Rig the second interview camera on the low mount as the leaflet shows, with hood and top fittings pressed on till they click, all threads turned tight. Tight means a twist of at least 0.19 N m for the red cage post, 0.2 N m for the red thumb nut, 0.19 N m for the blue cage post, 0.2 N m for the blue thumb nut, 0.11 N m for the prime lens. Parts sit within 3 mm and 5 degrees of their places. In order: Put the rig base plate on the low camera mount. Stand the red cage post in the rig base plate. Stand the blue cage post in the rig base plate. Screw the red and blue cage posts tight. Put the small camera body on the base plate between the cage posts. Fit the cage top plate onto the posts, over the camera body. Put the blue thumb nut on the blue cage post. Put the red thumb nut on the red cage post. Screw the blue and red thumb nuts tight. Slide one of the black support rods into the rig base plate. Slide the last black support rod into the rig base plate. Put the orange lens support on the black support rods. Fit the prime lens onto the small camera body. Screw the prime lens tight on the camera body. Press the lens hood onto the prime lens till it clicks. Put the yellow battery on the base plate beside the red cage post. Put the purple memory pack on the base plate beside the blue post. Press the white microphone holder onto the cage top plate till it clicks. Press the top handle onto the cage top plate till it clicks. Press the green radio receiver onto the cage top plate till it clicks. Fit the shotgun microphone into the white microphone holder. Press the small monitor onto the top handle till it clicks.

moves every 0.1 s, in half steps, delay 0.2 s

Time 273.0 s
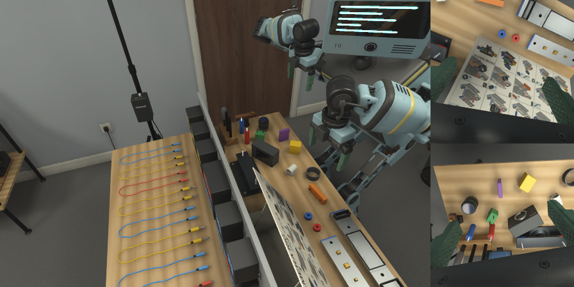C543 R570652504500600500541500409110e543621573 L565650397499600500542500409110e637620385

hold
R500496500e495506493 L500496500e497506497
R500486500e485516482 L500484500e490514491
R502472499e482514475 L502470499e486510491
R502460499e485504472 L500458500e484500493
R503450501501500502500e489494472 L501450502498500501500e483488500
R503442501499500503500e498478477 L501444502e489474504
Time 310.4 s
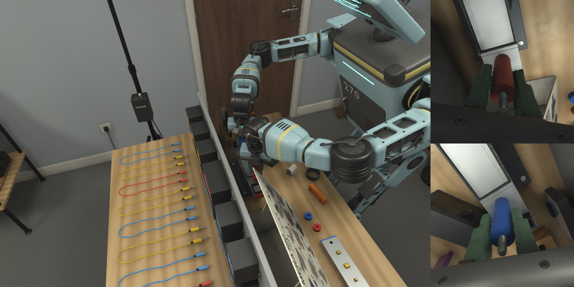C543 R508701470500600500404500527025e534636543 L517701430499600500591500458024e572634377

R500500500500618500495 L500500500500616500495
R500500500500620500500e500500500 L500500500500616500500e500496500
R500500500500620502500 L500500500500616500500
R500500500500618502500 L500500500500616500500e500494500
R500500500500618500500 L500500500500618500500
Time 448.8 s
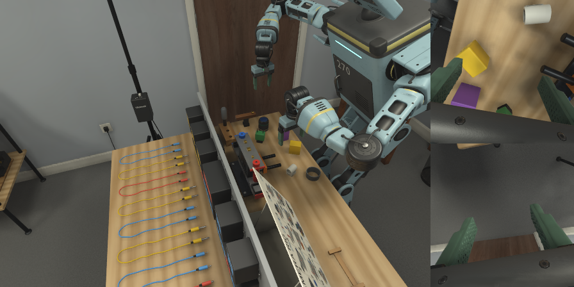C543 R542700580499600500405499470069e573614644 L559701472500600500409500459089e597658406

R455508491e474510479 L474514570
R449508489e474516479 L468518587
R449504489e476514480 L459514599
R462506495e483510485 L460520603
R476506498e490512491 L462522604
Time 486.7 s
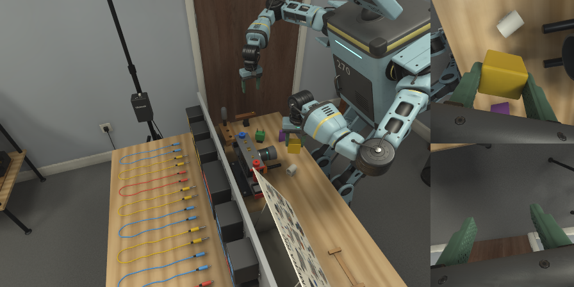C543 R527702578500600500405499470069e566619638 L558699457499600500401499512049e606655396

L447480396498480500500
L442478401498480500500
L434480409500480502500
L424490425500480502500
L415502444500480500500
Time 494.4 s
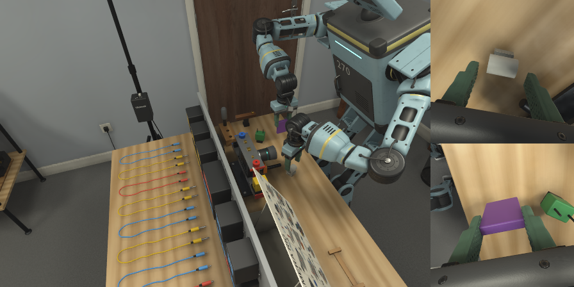C543 R553701503500600500404500471049e541621575 L557717450500600499427499432059e613665397

R400458479500502500500
R396466470500504500500
R396478464
R402492455500504502500
R408500446
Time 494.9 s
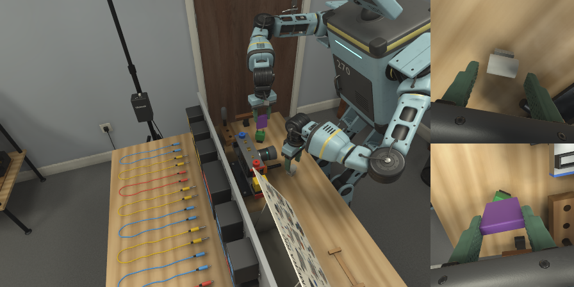C543 R526690496501600500404501473049e541618570 L557717451500600499427499432059e613665397

R419508443500502502500e517540414
R433514446500502502500e523542409
R454516460
R472512472501502502500
R487506485
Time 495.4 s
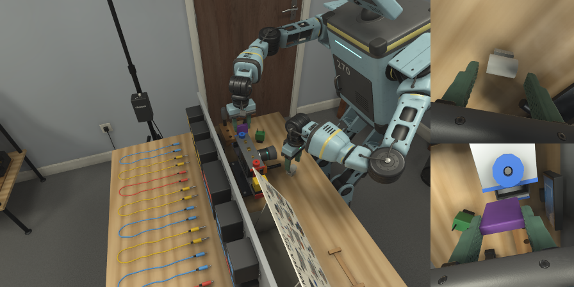C543 R507692483501600499403501476049e546627549 L557718450500600499427499432059e613665397

hold
R498500500
hold
hold
R500502500
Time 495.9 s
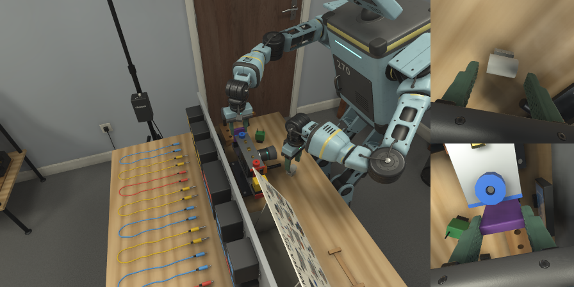C543 R505693481501600500403501476049e548628545 L557717451500600499427499432059e613665397

R500504500
R500508500
R500510500
R500510500
R500510500
R500510500
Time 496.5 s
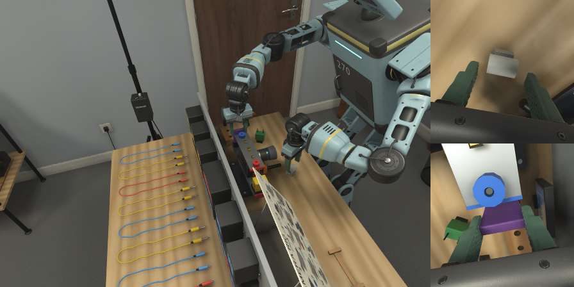C543 R505695481501600500403501476049e548629544 L557717450500600499427499432059e613665397

R500510500
R500510500
R500510500
R500510500
R500510500
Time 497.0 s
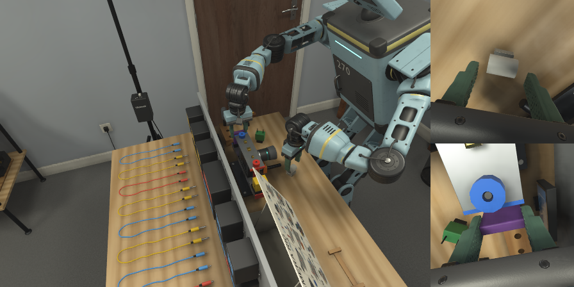C543 R505698481501600500403501476049e549631544 L557717450500600499427499432059e613665397

R500510500
R500510500
R500508500
R500506500
hold
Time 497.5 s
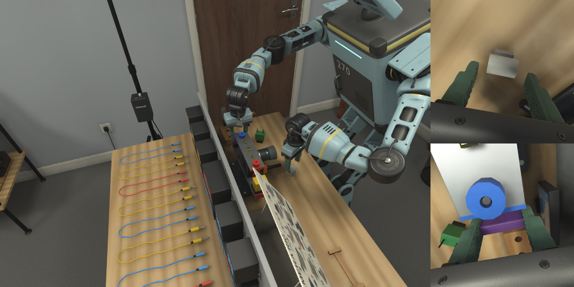C543 R505701481501600500403500477049e549632543 L557717450500600499427499432059e613665397

hold
R500500500
hold
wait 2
R500502500500500500510 L500514500
R500504500 L498528500502500500500
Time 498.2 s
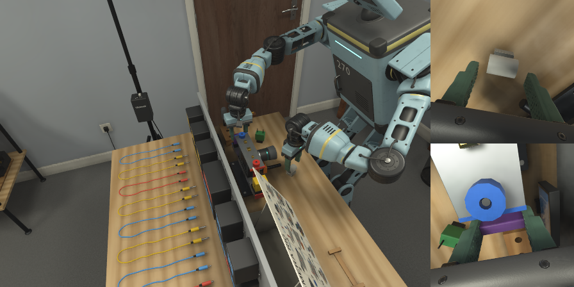C543 R505701481501600500403500476049e549632543 L557717450500600499427499432059e613665397

R500504500 L500536502
L500536502
L500528500
L499516498500500500460
L500506500500500500460
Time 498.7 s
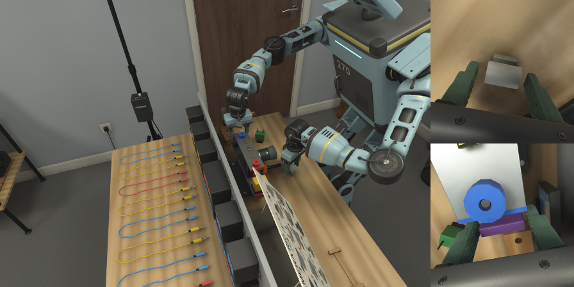C543 R505701481501600500403501476059e549632543 L557726451500600500427500432059e614668398

L502502500500500500460
L500500500500500500460
hold
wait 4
R500494500 L500494500
R500484502 L500482500
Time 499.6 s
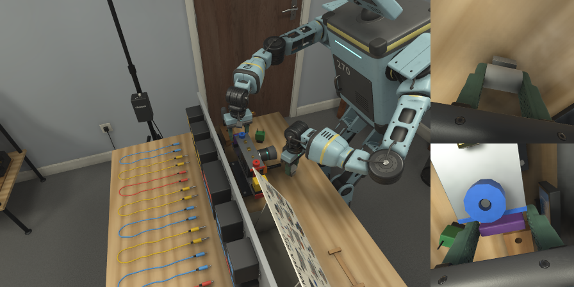C543 R505701481501600500403500476059e549632543 L557726450500600500426500432040e614668398

R500466502 L500464500
R503454503 L497448497500502500500
R516450512 L486430490500506502500
R528458528 L477420486500510500500
R543470544 L463416483500516500500
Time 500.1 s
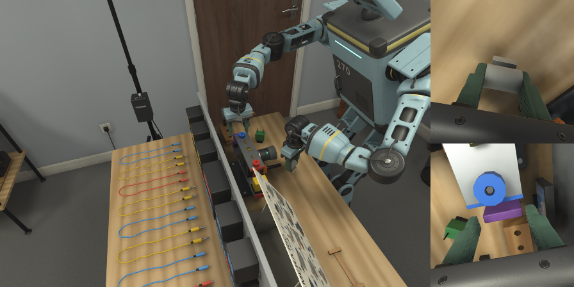C543 R506692482500600500403500476059e547627548 L556715450499600500425499434040e612664396

R556484557 L451416480500520500500
R568494568 L441414481500522500500
R573498578 L432414483500524500500e449446514
R576504583 L423416485498524500500e444426517
R574508584 L417420486498524500500e444426525
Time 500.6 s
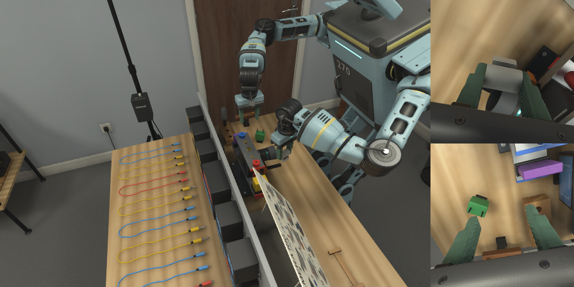C543 R522687498500600500403499476059e541620573 L542692445499600501414500449040e602652398

R568512576 L415432487500524502500e448442535
R557516568 L415452487500524502500
R544514548 L425480486500522502500
R528510528 L440506485500520502500
R516506512 L460522488500514502500
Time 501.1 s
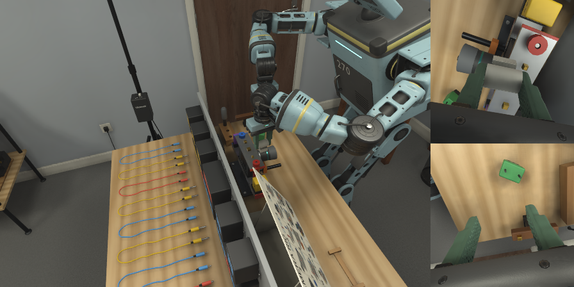C543 R538690517499600499403499476059e542619593 L520677441499600500405500469040e588638407

L479524493500508502500
L495518497
hold
hold
hold
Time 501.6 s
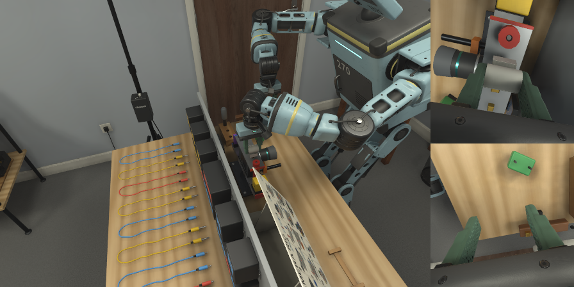C543 R540691518500600500403500476059e542619594 L515681439498600500403498476040e586638410

L500502500
L500504500
L500506502
L500508502
L500510500
L500512500
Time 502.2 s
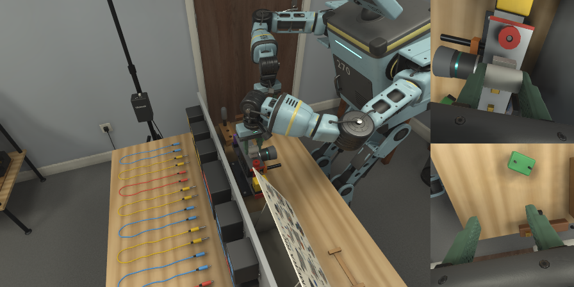C543 R540691518500600500403500476059e542619594 L515682439499600500403499476040e586639411

L500512500
L500512500
L500514500
L500518500
L500522500500500498500
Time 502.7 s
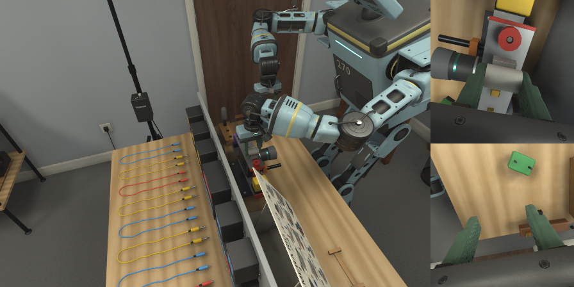C543 R540691519500600500403500476059e542619594 L515684439498600500403498476040e586640411

L500528500
L500528500
L500532500
L500536500
L500540500
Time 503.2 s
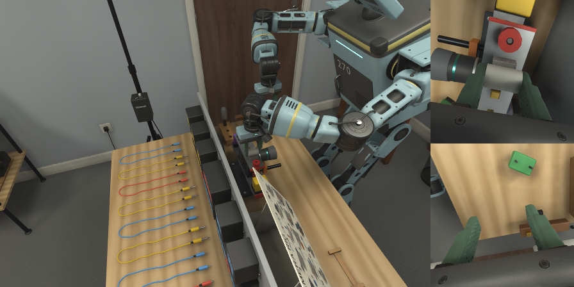C543 R540691519500600500403500476059e542619594 L515685439498600500403498476040e586640411

L500540500
L500542500
L500546500
R496502499 L498504500
hold
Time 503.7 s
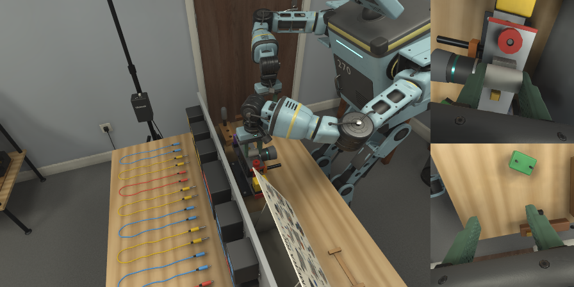C543 R541691519500600500403500476059e542619594 L515686439498600500403498476040e586641411

hold
hold
hold
hold
L500500500
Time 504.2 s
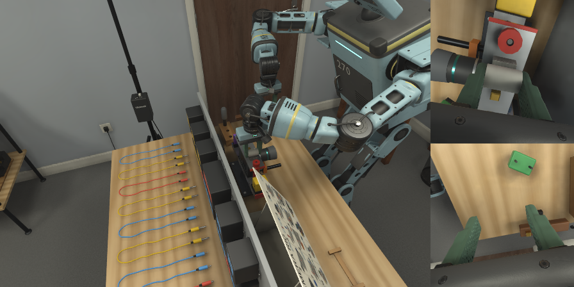C543 R540691519500600500403500476059e542619594 L515686439499600500403499476040e586641411

L500498500
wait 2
R496504509500490500484 L500498500500500500510
R493508521500476500500 L500498500500502500509
R485512544500454500500
R478516563500434500500 L500500502500500500500
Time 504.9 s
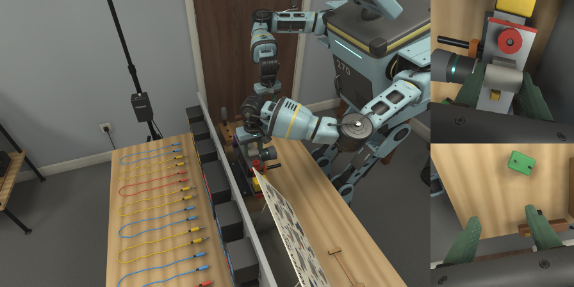C543 R539691520500600500404500471044e543620596 L515685439499600500403499476049e586641411

R474520578500420498500 L500494502
R473520584500410498500e526504570 L500486502
R473520586500406500500e530500571 L502474500500498500500
R473522584500408500500e531504565 L504462499500496500500
R474522580500412500500e532508562 L516458496500484500500
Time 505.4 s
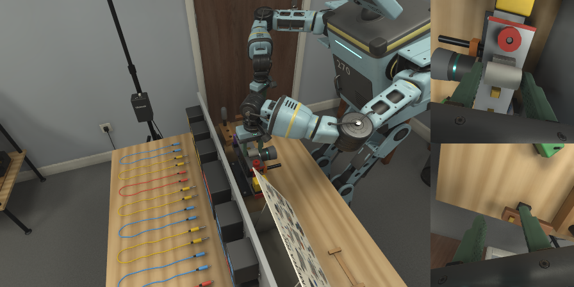C543 R533695539500600500444500417043e549621614 L515683439499600500403499476049e586639411

R475520576500418500500e532504555 L531456493500468500500
R481516561500434500500 L553474495500448498500
R488508540500456500500 L571494495500428498500e541506450
R495504519500476500500 L581516497500414498500e551508445
R499502506 L586530501500408498500e554522449
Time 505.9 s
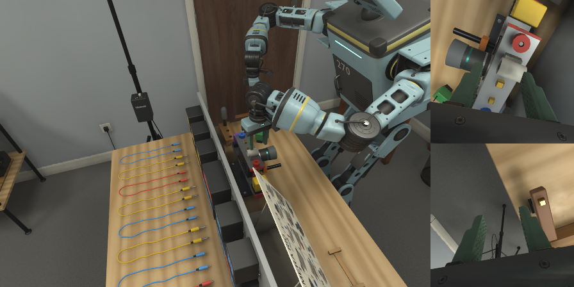C543 R527701558500600499512499401043e556623627 L523674439499600500415499448049e592638403

L588540503500406498500e556534456
L588542503500404498500e559536461
L582540502500410498500e555518462
L574538502500420498500e550504465
L555530501500438498500e539504477
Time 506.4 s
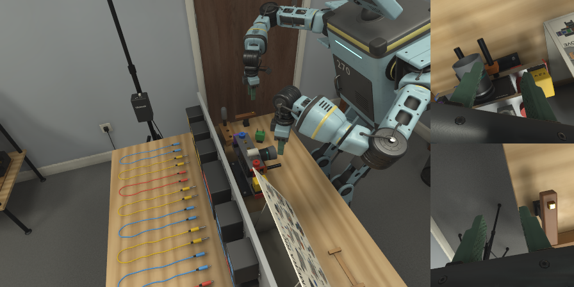C543 R526701560500600499519499402043e556623628 L546682439499600499484499401049e607644391

L534518502502460499500
L518512500502480499500
L506506499500492500500
hold
hold
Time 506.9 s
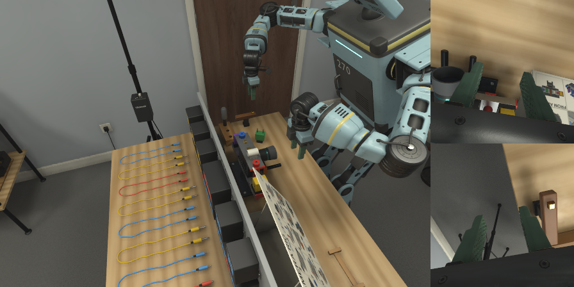C543 R526701560500600499519499402043e556623627 L557688439500600500525500403049e613645387

L500500500
B501503500
B502507500
B504513500
B505518500
B506522499
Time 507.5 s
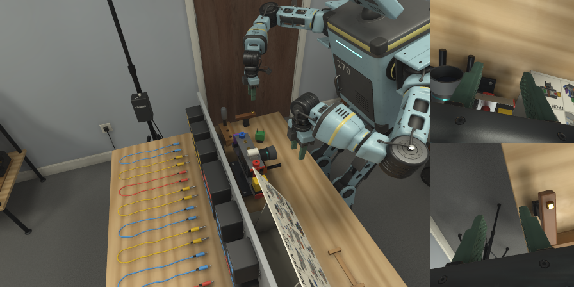C543 R526701558500600499519499402043e556623624 L557688437500600500525500403049e613645384

B508525499
B509529500
B510532500
B510534499
B510536499
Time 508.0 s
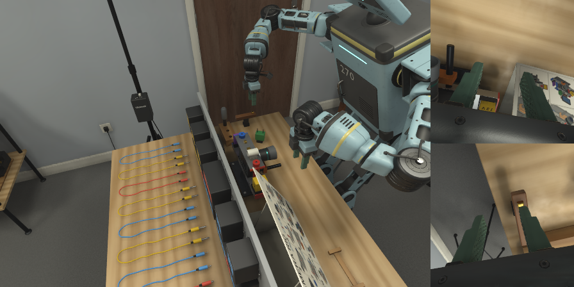C543 R525701544500600499519499402043e556623610 L556688423500600500525500403049e612645369

B511537499
B511537500
B511537500
B511536499
B510534499
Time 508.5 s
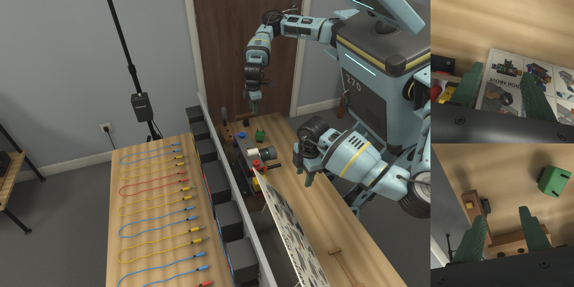C543 R525701523500600499518499402043e555623589 L555688403500600500525500403049e611645349

B509531499
B508528500
R500500502 B508525500
B507521500
B505517499
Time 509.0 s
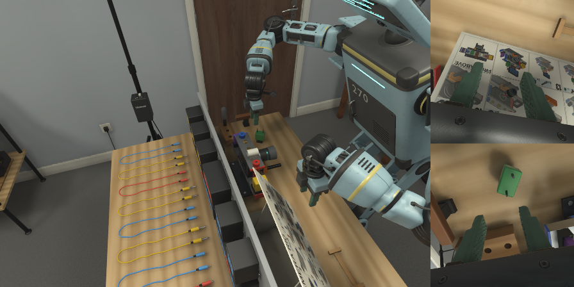C543 R524701506500600499518499402043e554623572 L554688385500600500525500403049e610645332

B503512500
B502507500
hold
hold
hold
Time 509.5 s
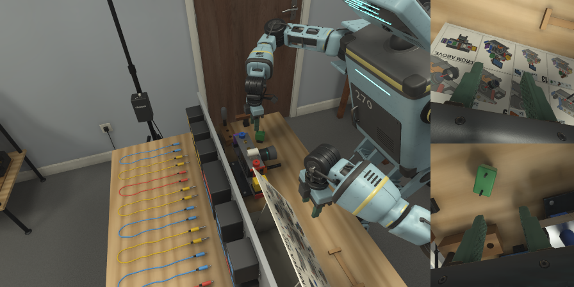C543 R523701498500600499518499402043e554622566 L554688377499600500525500403049e609645326

hold
hold
L500500500
hold
hold
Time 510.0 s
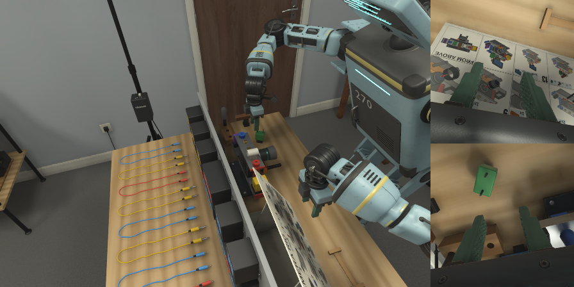C543 R523701499500600499518499402043e554623566 L553688378500600500525500403049e609645326

hold
R499500506 L504500507
R496502518 L512500519
R493506539 L522502538
R488508559 L529504552
R485514579 L536508562
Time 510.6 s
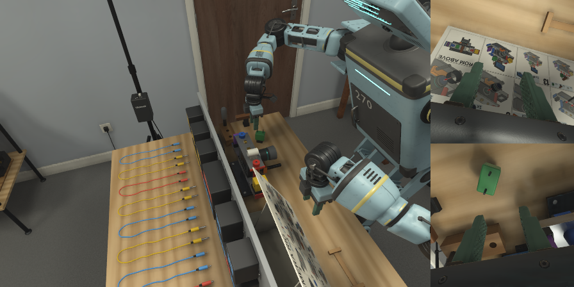C543 R522701503500600499518499402043e556623569 L556688382499600500525500403049e608646327

R484520591 L541510568
R485522595 L542510566e474510521
R484520591 L535508558e473492516
R486516583 L525506541e478490513
R489510573 L516504527
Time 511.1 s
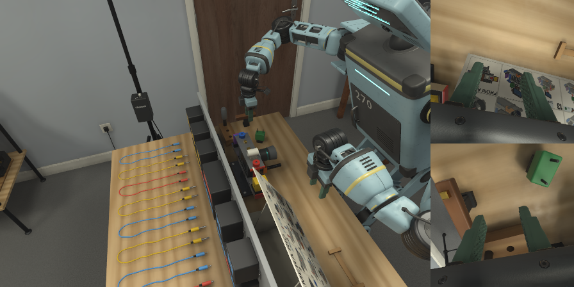C543 R518706526500600499518499402043e567625580 L566690399499600499525500403049e602649332

R493506554
R496500532
R499500514 L500498500
hold
R500500500 L500500500
